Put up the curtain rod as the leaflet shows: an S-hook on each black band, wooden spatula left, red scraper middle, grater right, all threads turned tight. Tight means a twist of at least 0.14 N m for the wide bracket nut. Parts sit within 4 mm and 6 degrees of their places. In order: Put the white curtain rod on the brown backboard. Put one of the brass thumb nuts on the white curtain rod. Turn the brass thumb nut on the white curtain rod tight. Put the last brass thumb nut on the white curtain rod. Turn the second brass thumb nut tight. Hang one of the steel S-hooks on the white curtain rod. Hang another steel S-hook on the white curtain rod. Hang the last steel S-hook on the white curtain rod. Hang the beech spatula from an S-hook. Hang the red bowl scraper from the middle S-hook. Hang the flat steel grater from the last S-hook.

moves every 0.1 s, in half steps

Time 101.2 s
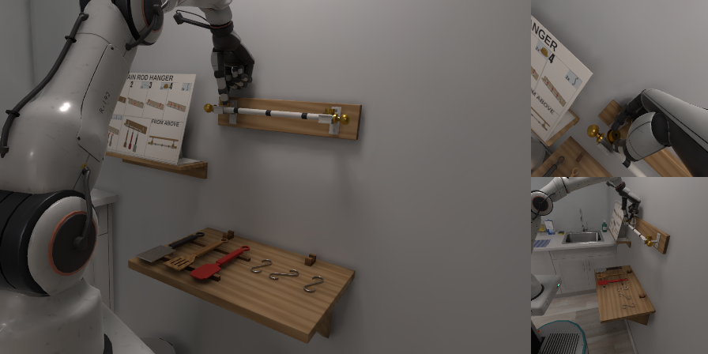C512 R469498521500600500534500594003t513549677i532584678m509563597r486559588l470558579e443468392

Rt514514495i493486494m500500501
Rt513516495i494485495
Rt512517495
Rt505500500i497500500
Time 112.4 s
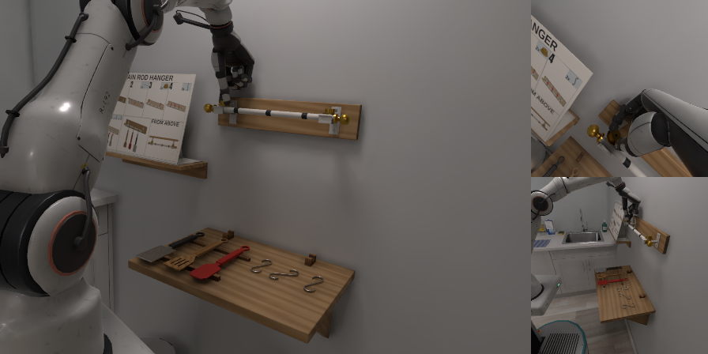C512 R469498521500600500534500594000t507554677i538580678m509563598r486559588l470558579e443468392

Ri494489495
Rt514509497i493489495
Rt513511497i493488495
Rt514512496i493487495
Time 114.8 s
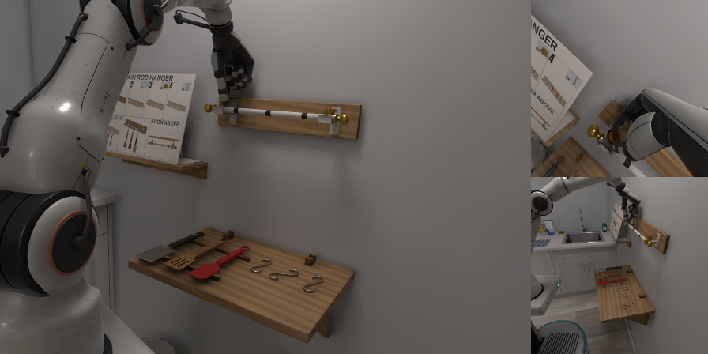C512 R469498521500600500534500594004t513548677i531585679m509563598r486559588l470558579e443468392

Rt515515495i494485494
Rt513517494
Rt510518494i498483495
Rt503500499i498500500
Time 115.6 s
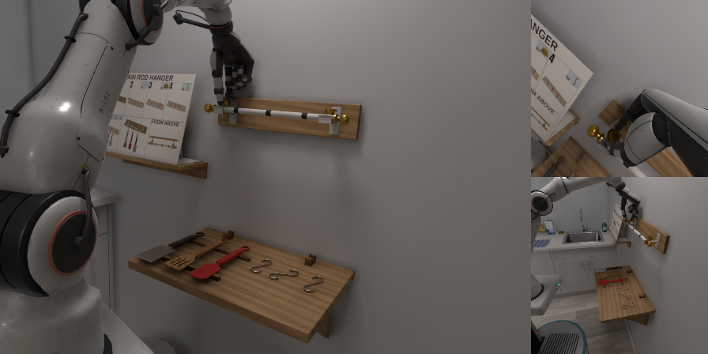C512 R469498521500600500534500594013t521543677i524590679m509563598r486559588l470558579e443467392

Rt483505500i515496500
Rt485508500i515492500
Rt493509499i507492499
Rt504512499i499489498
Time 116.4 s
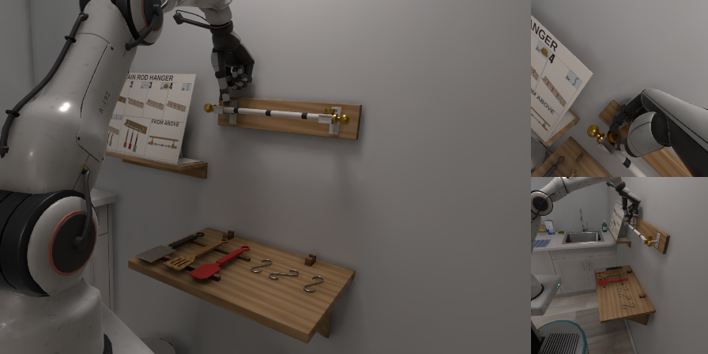C512 R469498521500600500534500594000t508554677i537580679m509563598r486559588l470558579e443468392

Rt514509497i493489495
R499500496t515511496i493489494
Rt515512496i493488494
Rt515514495i494486494
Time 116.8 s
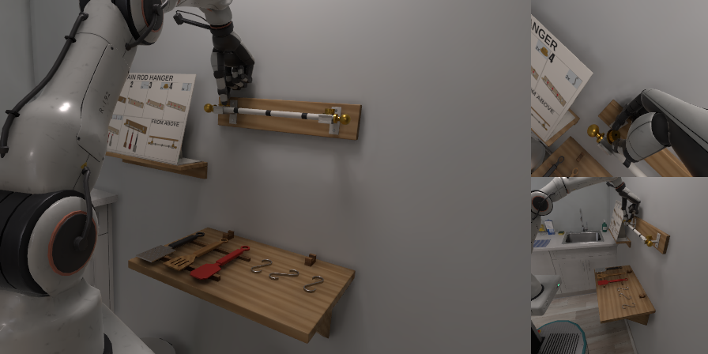C512 R469498521500600500534500594004t515548677i530585678m509563598r486559588l470558579e443467391

Rt514515495i494485495
Ri496484495
Rt510518495
Rt503499500i498502500
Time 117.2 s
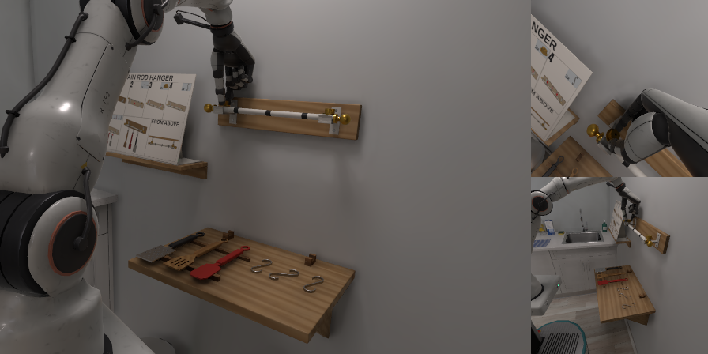C512 R470498521500600500534500594007t523546677i522587678m509563598r486559588l470558579e443467391

Rt502496500i499504500
Rt499496499i501504499
Rt493499499i508501499
Rt485503500i514497500
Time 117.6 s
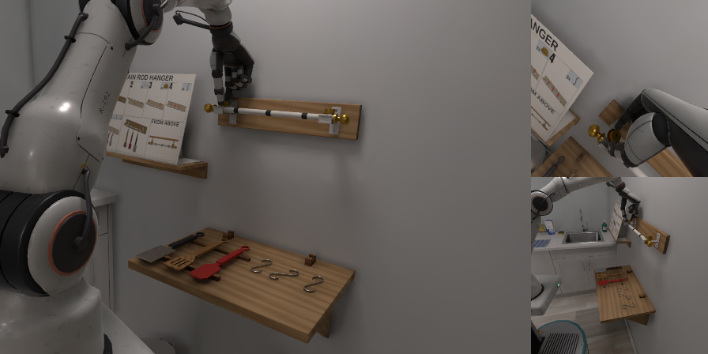C512 R469499521500600500534500594013t519543676i527590678m509563598r486559588l470558579e443467391

Rt483508500i516493500
Rt489509500i510492500
Rt499510499i502490499
Rt508513498i495487497
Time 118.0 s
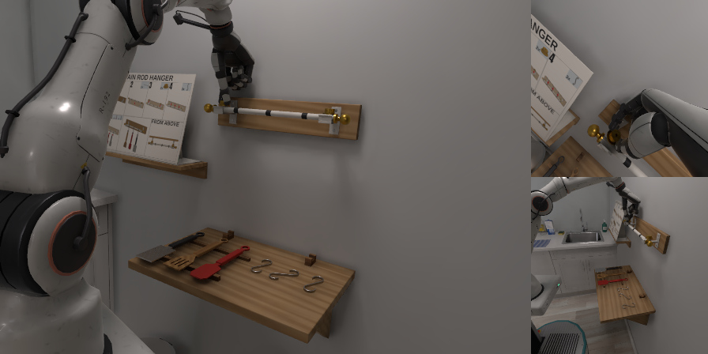C512 R469498521500600500534500594000t506553676i540580678m509563598r486559588l470558579e443467391

Rt511514498i492485496
Rt513509499i493489496
Rt514509499
Rt514510498i494489495
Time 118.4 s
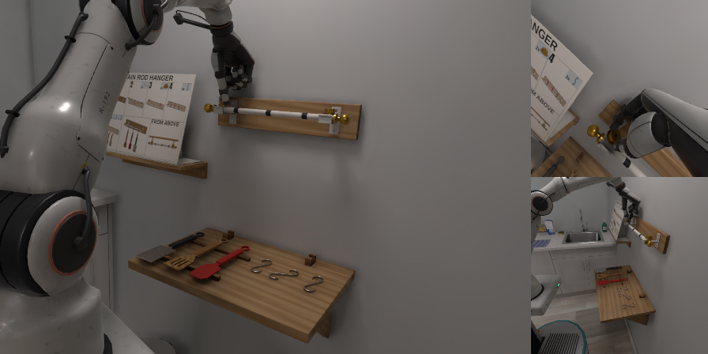C512 R469498521500600500534500594000t511551678i536582679m509563598r486559588l470558579e443467391

Rt513511497i493488495
Rt513513495i493487494
Rt513514495i494486494
Rt512515494i494485494
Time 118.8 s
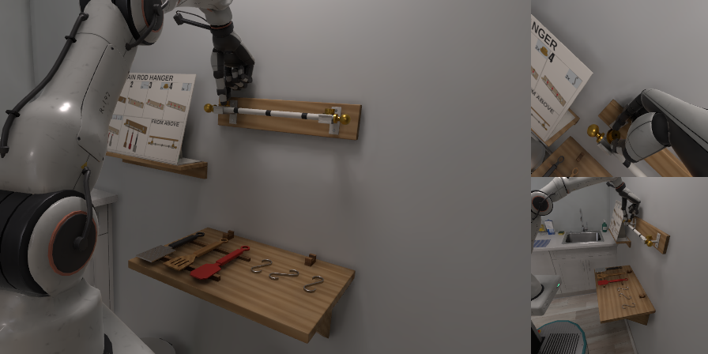C512 R469499521500600500534500594005t518547677i528585678m509563598r486559588l470558579e443467391

Rt511516494
Rt509517494i498484495
Rt503500500i498501500
Rt501497500i498504500
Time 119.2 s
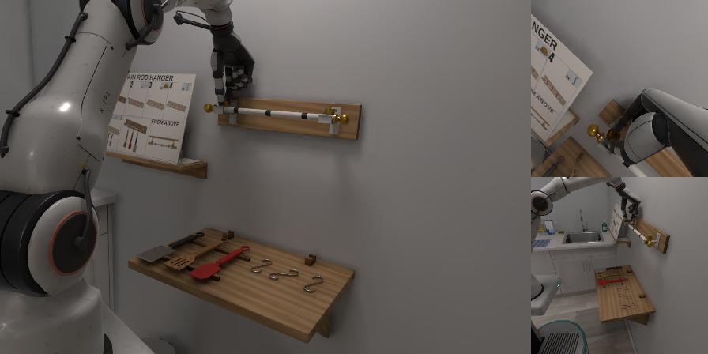C512 R469499521500600500534500594008t523545677i522587678m509563598r486559588l470558579e443467391

Rt501496500i499505500
Rt495497500i504503500
Rt488501500i512499500
Rt483506500i516494500
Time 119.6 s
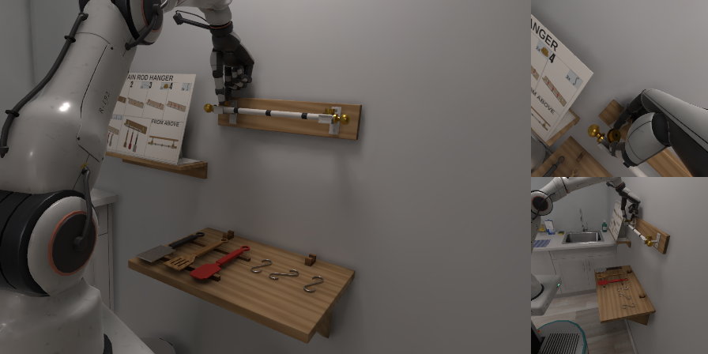C512 R469498521500600500534500594012t515543677i531590678m509563598r486559588l470558579e443467391

R501498496t485509500i513492500
Rt495510499i505491499
Rt505512498i497488497
Rt512514498i493485496
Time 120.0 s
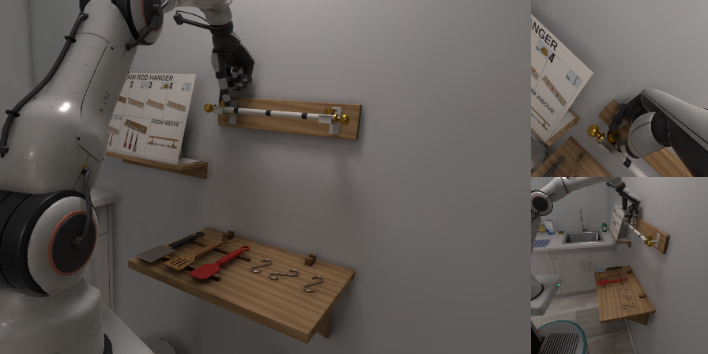C512 R469499521500600500534500594000t507554676i539580678m509563598r486559588l470558579e443467392

Rt513509499i493489496
Rt513509499i494489496
Rt513509498i494489495
Rt514510497i494489495
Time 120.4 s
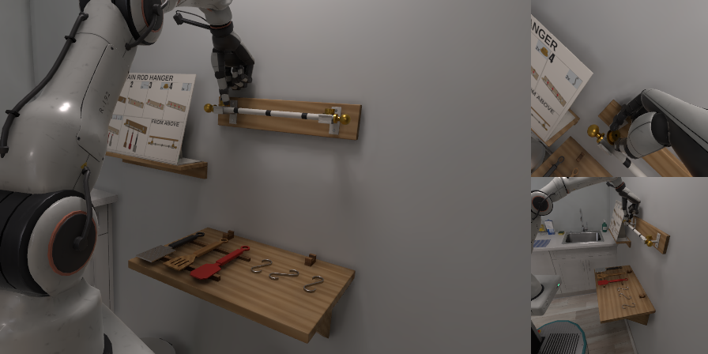C512 R469498521500600500534500594000t509551677i535582678m509563598r486559588l470558579e443467391

Rt515511496i493488494
Rt515513496i493487495
Rt515514495i494486494
Rt514516495i495485495
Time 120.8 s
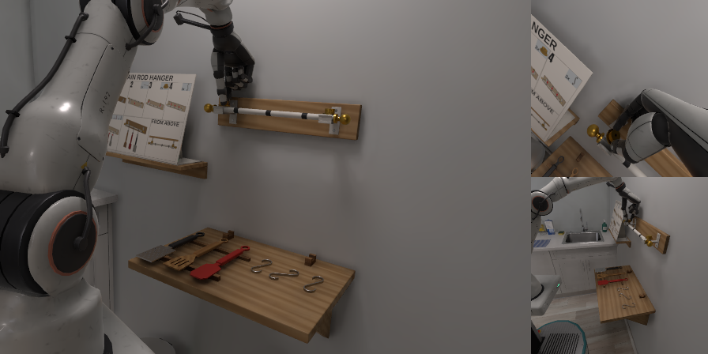C512 R469499521500600500534500594007t518547677i526586678m509563598r486559588l470558579e443467391

hold
Rt505500500i497500500
Rt502498500i499502500
Rt501496499i499504499
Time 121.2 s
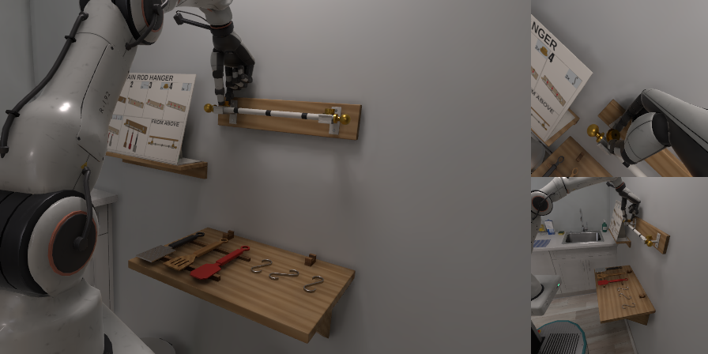C512 R469498521500600500534500594010t524544677i522589679m509563598r486559588l470558579e443467391

Rt498497499i502503499
Rt491499500i509501500
Rt484504500i514496500
Rt483508500i515492500
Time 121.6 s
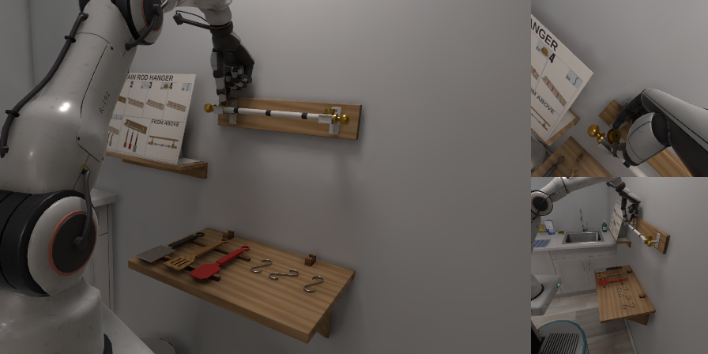C512 R469499521500600500534500594010t511545677i535588678m509563598r486559588l470558579e443467391

Rt491509500i509491500
Rt501511499i500490498
Rt510514498i494486496
Rt512514498i493485496
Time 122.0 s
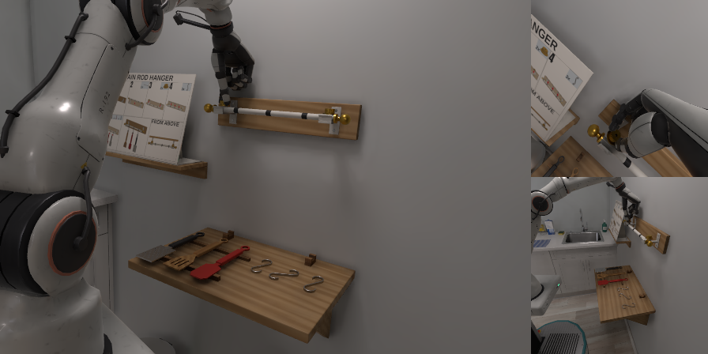C512 R469499521500600500534500594000t507554676i538579678m509563598r486559588l470558579e443467391

Rt513509499i494489497
Ri494490496
Rt513509497i493489495
Rt514511496i493489494
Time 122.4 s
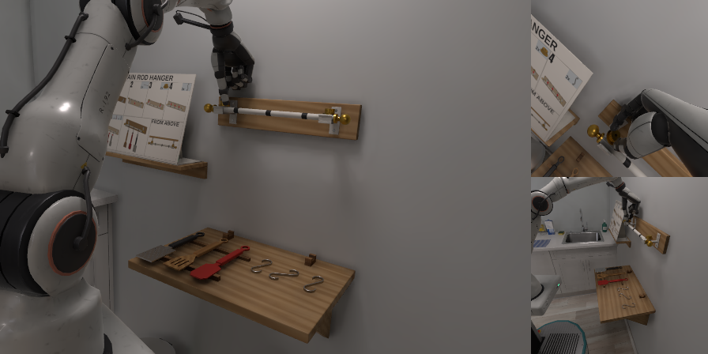C512 R469498521500600500534500594001t511550677i534582679m509563598r486559588l470558579e443467391

Rt514512495i493488494
Rt514514495i493487494
Rt513515495i494486495
Rt512517495i496485495
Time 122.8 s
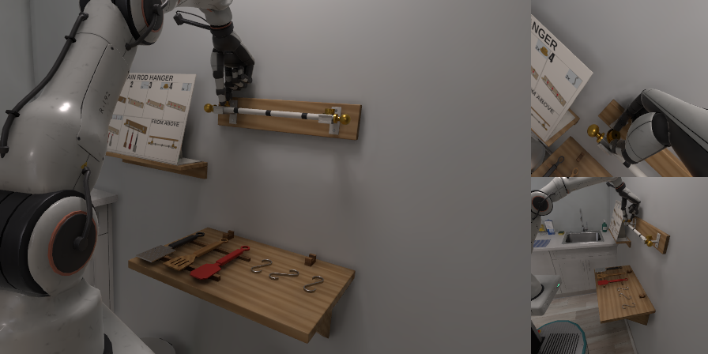C512 R469499521500600500534500594007t520546677i524586678m509563598r486559588l470558579e443467391

hold
Rt503499499i498501500
Rt502496499i499504500
Rt500497499i500504500
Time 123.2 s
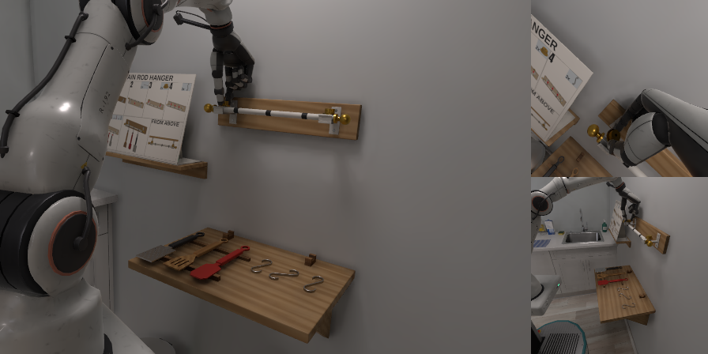C512 R469499521500600500534500594011t524543676i522589678m509563598r486559588l470558579e443467391

Rt494498500i506502500
Rt486502500i513498500
Rt483507500i516494500
Rt487509500i512492500
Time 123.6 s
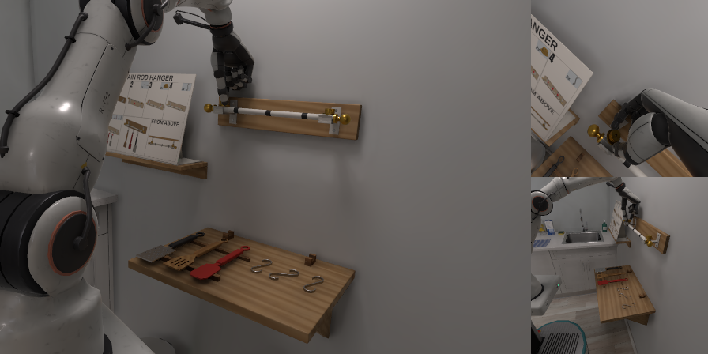C512 R469499521500600500534500594006t508547677i538586678m509563598r486559588l470558579e443467391

Rt496510500i503491499
Rt506513499i495488497
Rt512515498i493485496
Rt514510499i494488496
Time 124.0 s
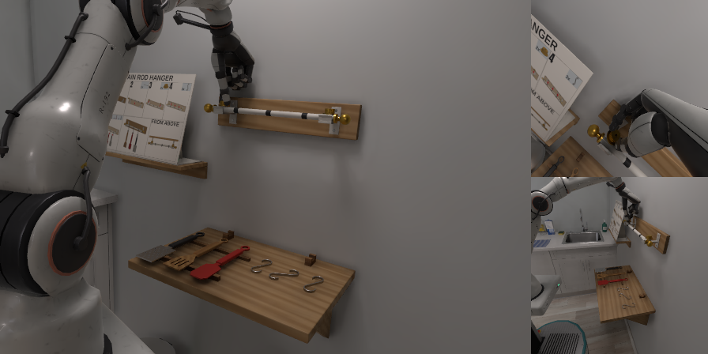C512 R469498521500600500534500594000t507553677i538580679m509563598r486559588l470558579e443467391

hold
Rt513510498i493488495
Rt514510497i492488495
Rt515511496i492488494
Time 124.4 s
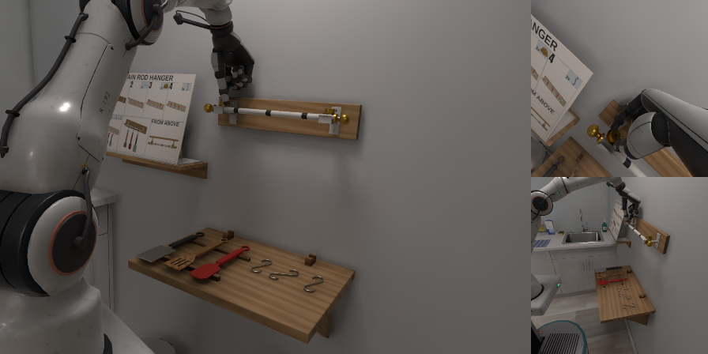C512 R469498521500600500534500594002t510550677i533584679m509563598r486559588l470558579e443467392

Rt516513495i493486494
Rt515515495i495485494
Rt512517494i496484494
hold
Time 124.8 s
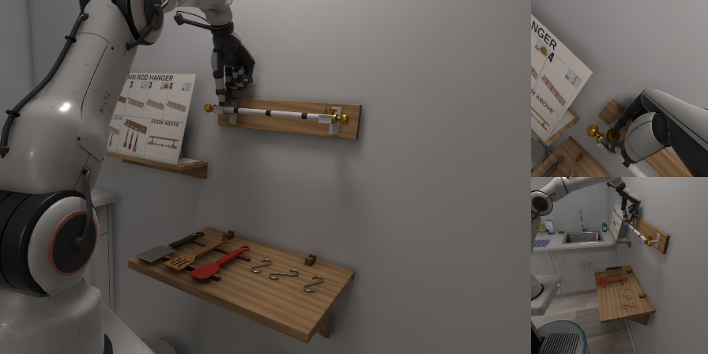C512 R470499521500600500534500594007t523547677i524586678m509563598r486559588l470558579e443467391

Rt502500500i497500500
Rt501497500i499504500
Rt501496500i499504500
Rt497497499i503503499
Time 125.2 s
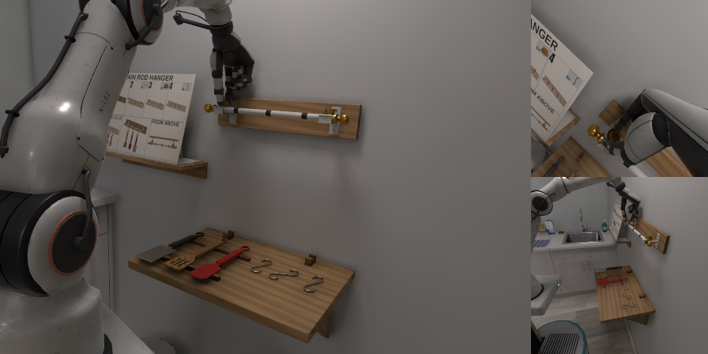C512 R469499521500600500534500594011t524544677i522589678m509563598r486559588l470558579e443467391

R501498496t489500500i510500500
Rt483505500i515496500
Rt484509500i514492500
Rt492509499i507491499
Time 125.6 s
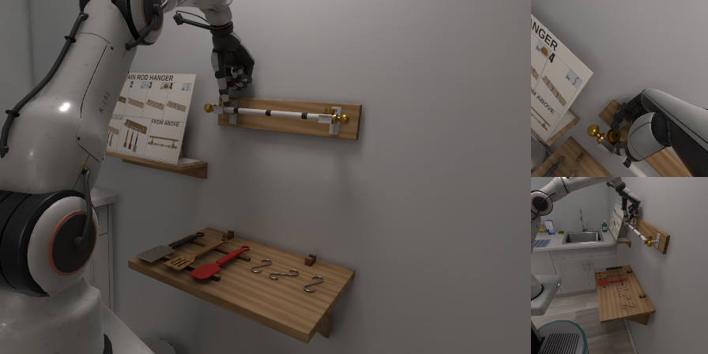C512 R469499521500600500534500594004t505549677i539584678m509563598r486559588l470558579e443467391

Rt503512499i499489498
Rt511514498i494486496
Rt512514498i493486496
Rt513509499i494489497
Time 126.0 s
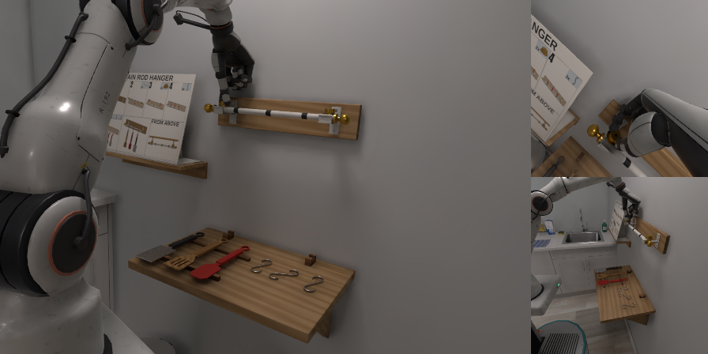C512 R469498521500600500534500594000t507554677i538580678m509563598r486559588l470558579e443467391

Ri494489496
Rt514509497i493489495
Rt515510496i493489494
Rt516512495i493488494
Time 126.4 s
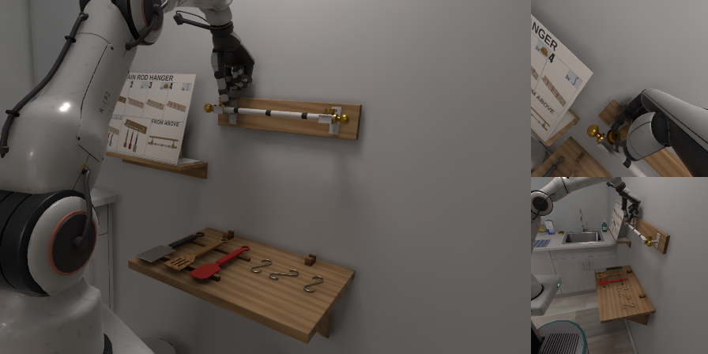C512 R469499521500600500534500594003t512549677i532583678m509563598r486559588l470558579e443467391

Rt515514495i493487494
Rt514516495i494485495
Rt512517495i496484495
Rt510518494
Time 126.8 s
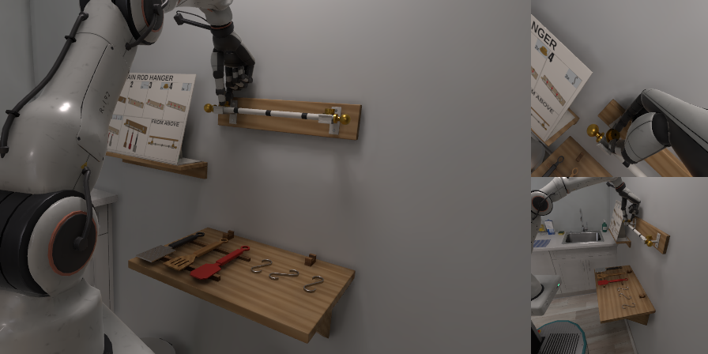C512 R470499521500600500534500594007t522546677i522586678m509563598r486559588l470558579e443467391

Rt503499499i499502500
Rt501496499i499505500
Rt499497500i501504500
Rt492499500i507502500
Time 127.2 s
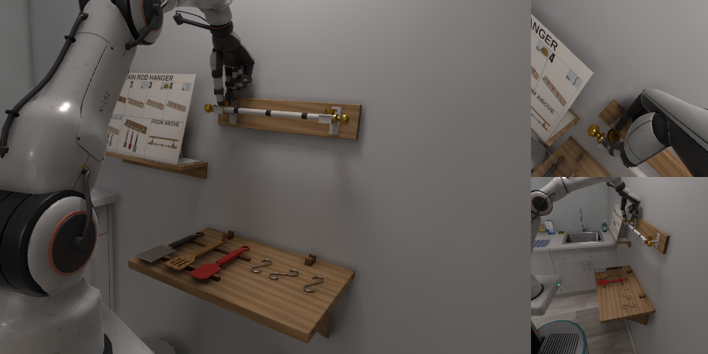C512 R469499521500600500534500594013t523542677i523590678m509563598r486559588l470558579e443467391

Rt485503500i514497500
Rt483508500i516493500
Rt489509500i511491500
Rt499510499i502490498
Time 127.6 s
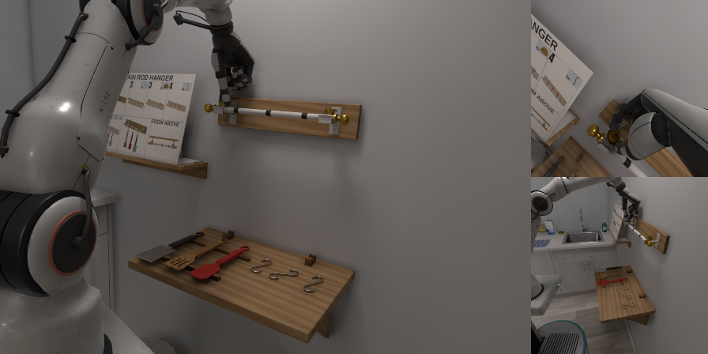C512 R469499521500600500534500594001t505551677i541582679m509563598r486559588l470558579e443467391

Rt508513498i494487496
Rt512514498i492485495
Rt513509499i494489496
Rt513509499i494489496
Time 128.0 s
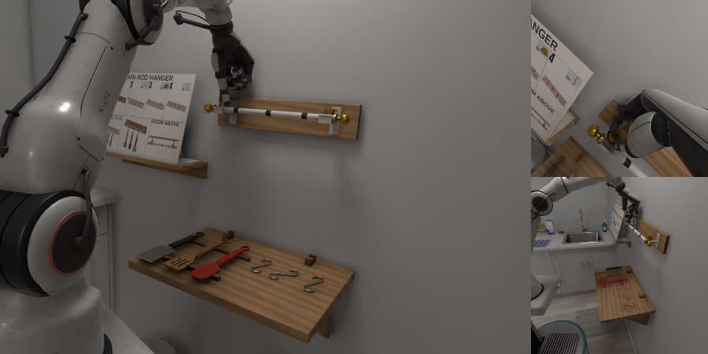C512 R469499521500600500534500594000t509553677i537581678m509563598r486559588l470558579e443467391

Rt514510498
Rt513511497i493488495
Rt514512495i493488494
Rt514513495i493487494
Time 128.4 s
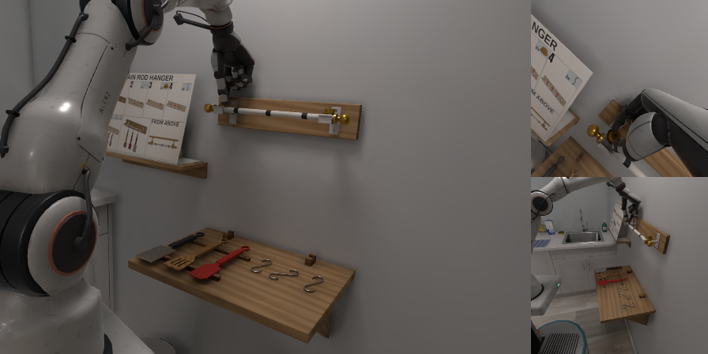C512 R469499521500600500534500594004t515548677i530585678m509563598r486559588l470558579e443467392

Rt513515494i494485494
Rt511517495i495485495
Rt509518494i498484495
Rt503500499i498501500
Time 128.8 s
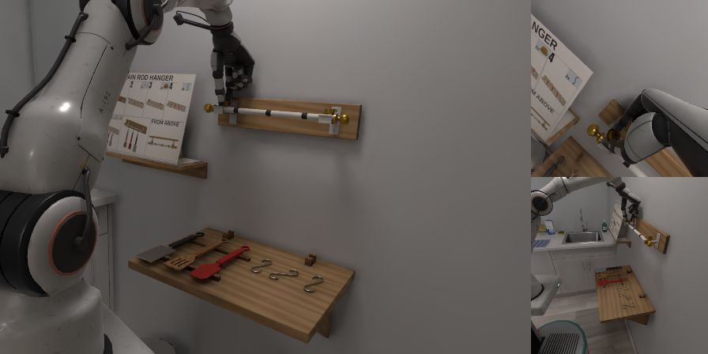C512 R469499521500600500534500594007t523546677i522586678m509563598r486559588l470558579e443467391

Rt502497499i500504500
Rt501496500i500505500
Rt495498500i504503500
Rt487501500i511499500
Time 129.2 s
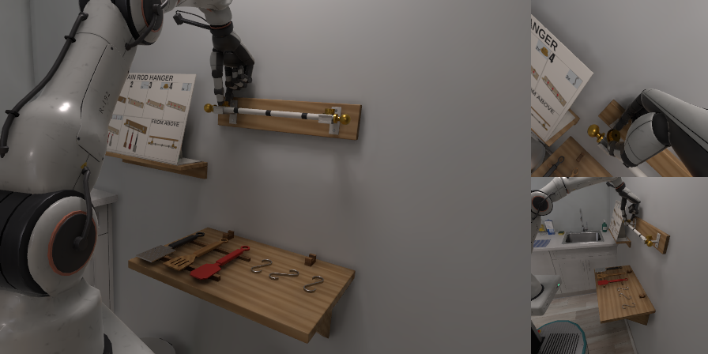C512 R469499521500600500534500594013t521542677i525591678m509563598r486559588l470558579e443467391

Rt483506500i516494500
Rt486508500i514492500
Rt495510500i505491499
Rt505512499i497488497
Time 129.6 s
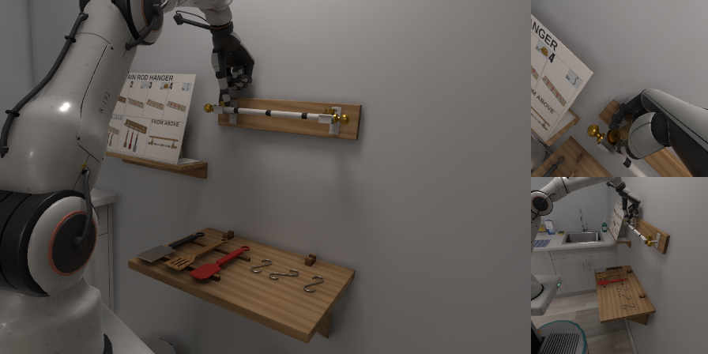C512 R469499521500600500534500594000t505552677i540581678m509563598r486559588l470558579e443467391

Rt511515498i493485496
Rt513510499i493488497
Rt513509498i494489496
Rt514509498i494489495
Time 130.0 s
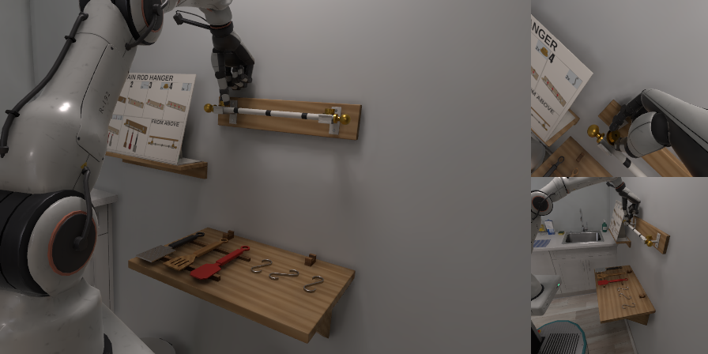C512 R469498521500600500534500594000t508552677i537581679m509563598r486559588l470558579e443467391

Rt514510497i493489495
Rt515511496i493488494
Rt515513495i493487494
Rt515515495i494486494
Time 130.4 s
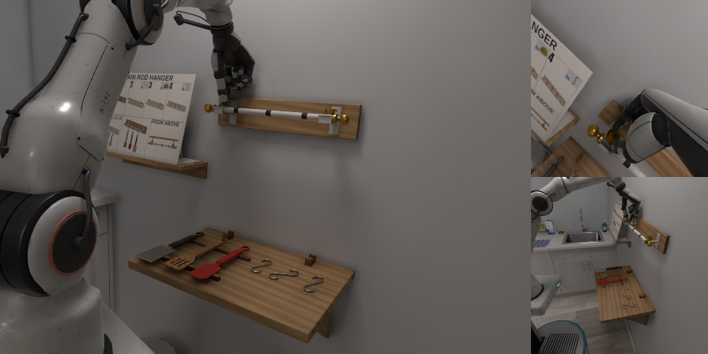C512 R469499521500600500534500594006t515547677i529586678m509563598r486559588l470558579e443467391

Rt514516495i495485495
Rt511518495i497484495
Rt504500500i497500500
R497498497t501498500i498503500
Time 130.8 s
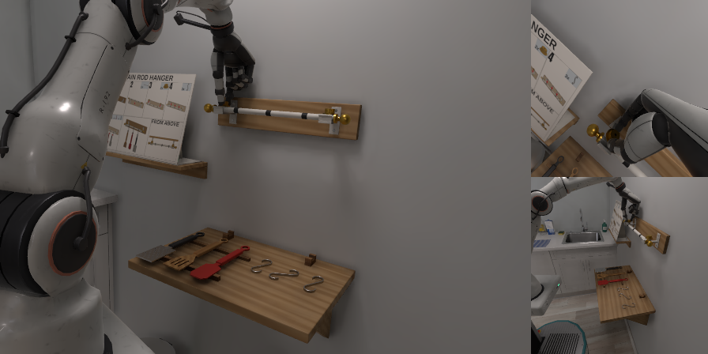C512 R470499521500600500534500594008t524546677i522587678m509563598r486559588l470558579e443467391

Rt500496499i499504499
Rt497497499i502503499
Rt491499500i509501500
Rt484504500i515496501
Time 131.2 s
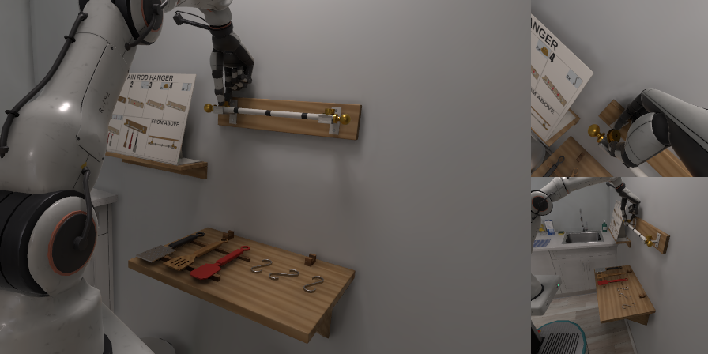C512 R469499521500600500534500594013t517542677i529590678m509563598r486559588l470558579e443467391

Rt483508500i515492500
Rt490509499i508491499
Rt501511499i500490498
Rt510514499i494487497
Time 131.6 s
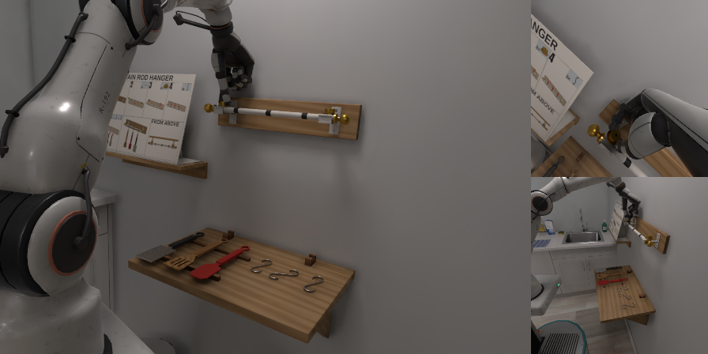C512 R469499521500600500534500594000t506554676i539580677m509563598r486559588l470558579e443467391

Rt512514498i493486496
Rt513509499i494489497
Rt513508498i494489496
Rt514509497i494489495
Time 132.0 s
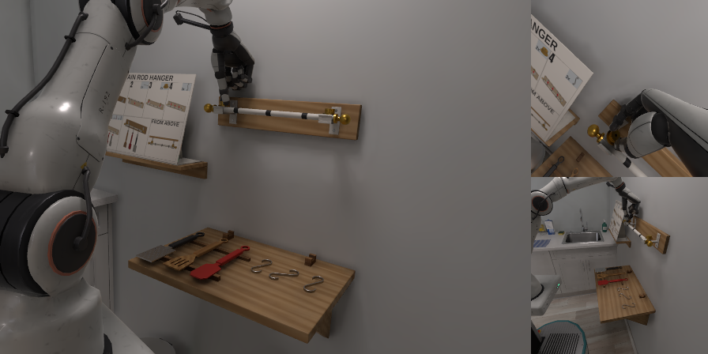C512 R469499521500600500534500594000t509552677i536581679m509563598r486559588l470558579e443467391

Rt514510497i493489495
Rt515512496i493488494
Rt515514495i493487494
Rt514515495i495485495
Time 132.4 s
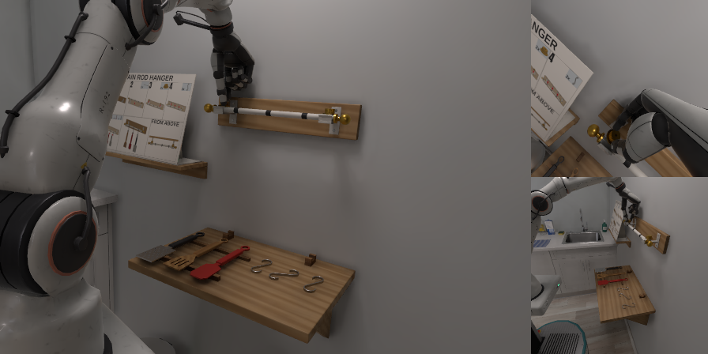C512 R469499521500600500534500594006t517547677i527586678m509563598r486559588l470558579e443467391

Rt512517495i496484495
hold
Rt504499499i498501499
Rt502496499i499504499
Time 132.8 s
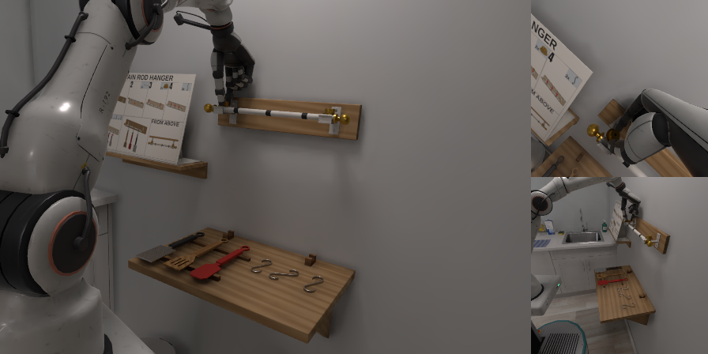C512 R469499521500600500534500594010t523544677i522588678m509563598r486559588l470558579e443467391

Rt500497499i500504499
Rt494499500i506502500
Rt487502500i513498500
Rt483507500i516494500
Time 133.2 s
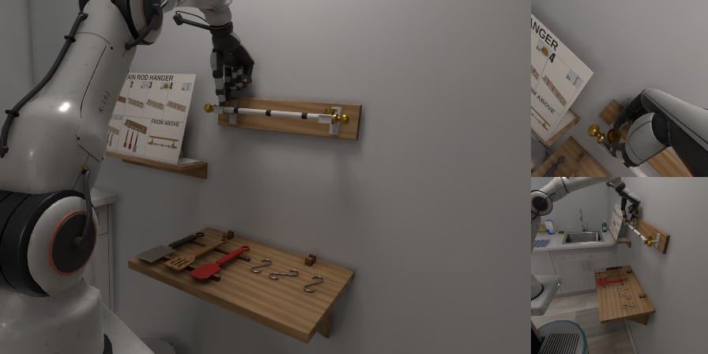C512 R469499521500600500534500594011t513544677i532589678m509563598r486559588l470558579e443467391

Rt487509500i511492500
Rt496510500i503491500
Rt507513499i496487498
Rt512514498i493485496
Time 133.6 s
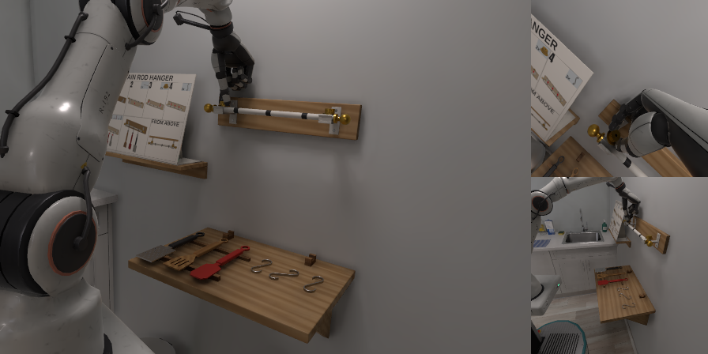C512 R469499521500600500534500594000t506553677i539580679m509563598r486559588l470558579e443467391

Rt514509499i494488496
Ri494488495
Rt514510498i494488495
Rt513511496i493488494
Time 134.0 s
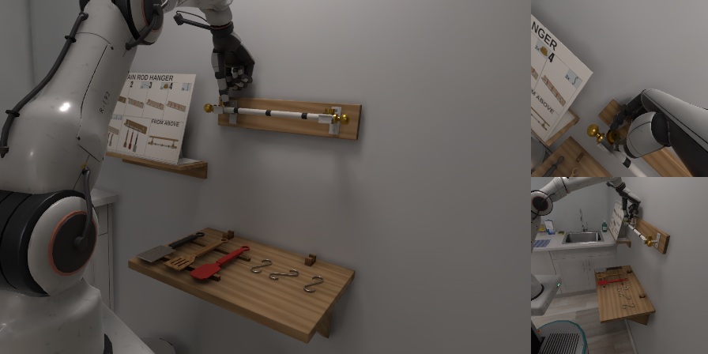C512 R469499521500600500534500594001t511551678i536583679m509563598r486559588l470558579e443467391

Rt513512495i492487494
Rt513513495i492486494
Rt513515495i494485495
Rt511517495i496485495
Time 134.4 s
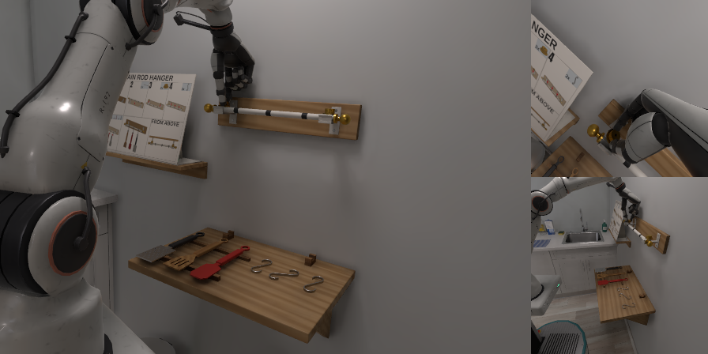C512 R469499521500600500534500594006t520547677i525586679m509563598r486559588l470558579e443467391

Rt509518495
Rt503500499i498500499
Rt502497499i499503500
Rt502496499i499504500
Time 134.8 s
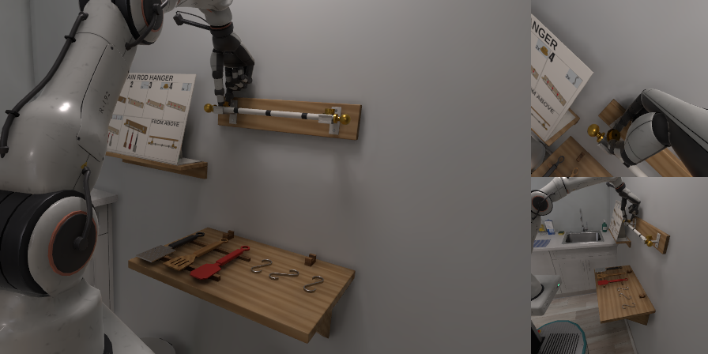C512 R469499521500600500534500594010t524544677i522589678m509563598r486559588l470558579e443467391

Rt497497500i503503500
Rt489500500i510500500
Rt483505500i515496500
Rt484509500i514492500
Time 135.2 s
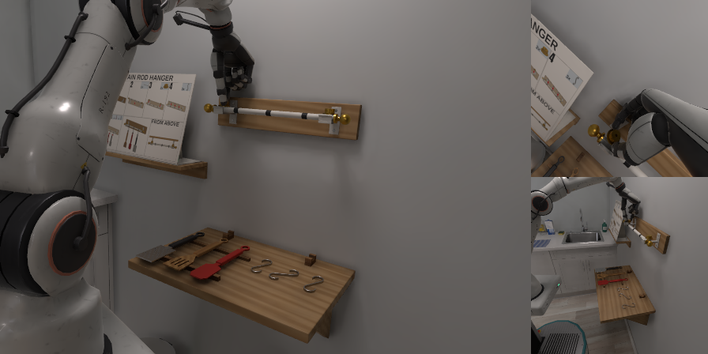C512 R469499521500600500534500594008t510545677i536587679m509563598r486559588l470558579e443467391

Rt492509500i507492499
Rt503512499i499489498
Rt511514498i494486496
Rt512514498i493485496
